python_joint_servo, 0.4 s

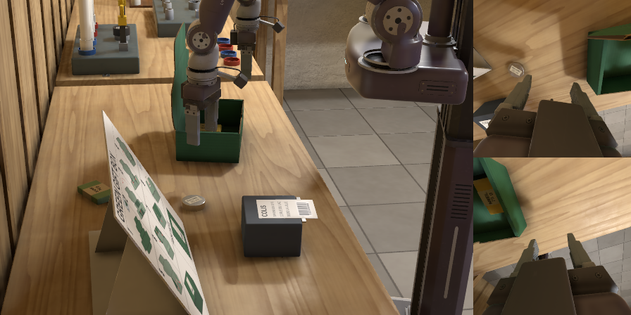R joints 2 39 12 110 -1 19 -8, 424 -205 934, -1 0 -100, 11 -99 0, 60. L joints 7 48 4 105 0 23 -23, 460 241 927, 0 0 -100, -26 -97 0, 80. Torso joints 785. Base. Camera 158 1744 1568, 13 -90 -42, -99 -16 2
right.servo_j([0.043, 0.680, 0.216, 1.926, -0.011, 0.327, -0.144])
right.gripper.move(0.060)
left.servo_j([0.131, 0.830, 0.071, 1.838, 0.006, 0.401, -0.397])
left.gripper.move(0.080)
torso.move(0.785)
base.move(0.000, 0.000, 0.000)

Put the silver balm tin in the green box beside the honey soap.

right.servo_j([0.043, 0.681, 0.216, 1.924, -0.014, 0.328, -0.141])
left.servo_j([0.366, 0.960, 0.064, 1.677, -0.006, 0.443, -0.743])
